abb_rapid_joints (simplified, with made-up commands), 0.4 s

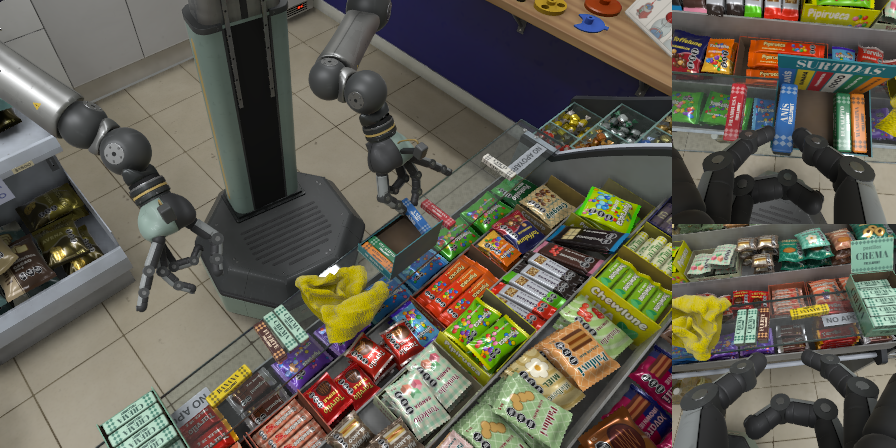R joints -27 65 -24 120 12 -29 144, 458 -331 118, 77 11 -63, 14 -99 0, 33, tips 0 -26 144, 23 104 128, 0 25 147, -23 -22 97. L joints -1 3 -48 103 75 -61 72, 472 85 73, 55 13 -83, 20 -98 -2, 15, tips 0 17 145, 23 -104 128, 0 -16 148, -23 22 98. Torso joints 797. Base. Camera 935 -373 845, -51 32 -80, 51 86 2
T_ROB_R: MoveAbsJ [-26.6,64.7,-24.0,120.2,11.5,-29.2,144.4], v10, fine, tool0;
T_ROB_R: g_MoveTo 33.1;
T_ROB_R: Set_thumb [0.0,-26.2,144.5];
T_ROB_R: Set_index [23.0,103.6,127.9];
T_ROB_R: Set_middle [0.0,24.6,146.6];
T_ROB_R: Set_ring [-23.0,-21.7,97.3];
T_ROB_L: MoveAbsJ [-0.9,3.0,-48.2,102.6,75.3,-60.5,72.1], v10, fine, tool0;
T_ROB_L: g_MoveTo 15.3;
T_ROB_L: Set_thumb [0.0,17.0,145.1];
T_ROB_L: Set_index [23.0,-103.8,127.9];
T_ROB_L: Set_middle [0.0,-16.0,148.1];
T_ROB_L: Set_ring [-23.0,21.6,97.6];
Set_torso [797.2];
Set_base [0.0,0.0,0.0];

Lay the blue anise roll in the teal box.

T_ROB_R: MoveAbsJ [-26.6,64.8,-23.9,120.3,11.5,-29.2,144.4], v10, fine, tool0;
T_ROB_R: g_MoveTo 32.8;
T_ROB_R: Set_thumb [0.0,-26.4,144.5];
T_ROB_R: Set_index [23.0,103.1,127.6];
T_ROB_R: Set_middle [0.0,24.0,146.8];
T_ROB_R: Set_ring [-23.0,-21.6,97.2];
T_ROB_L: MoveAbsJ [-1.3,0.5,-46.3,98.2,73.1,-56.8,73.5], v50, fine, tool0;
T_ROB_L: g_MoveTo 0.7;
T_ROB_L: Set_thumb [0.0,9.1,142.5];
T_ROB_L: Set_index [23.0,-103.7,128.0];
T_ROB_L: Set_middle [0.0,-3.0,143.6];
T_ROB_L: Set_ring [-23.0,21.5,97.9];
Set_base [0.1,0.0,0.0];
